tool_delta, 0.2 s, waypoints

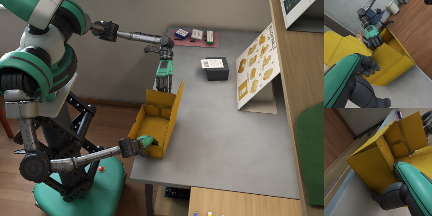R -65 1181 932, 38 92 2, 14 -8 99, 4, tips 16 40 123, 21 60 125, 4 59 125, -12 59 121, -27 58 109. L -1 1077 1242, 12 96 -26, 26 22 94, 66, tips 15 -6 124, 21 -87 126, 4 -87 125, -12 -88 122, -28 -89 109. Base. Camera 2000, -1 70 72, 100 1 0

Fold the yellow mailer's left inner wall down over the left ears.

R500500500500500500496t501515494i499491497m500493497r500500500l500499501 L500468514513500500501i500500500m500500500r500500500l500500500 B500500500
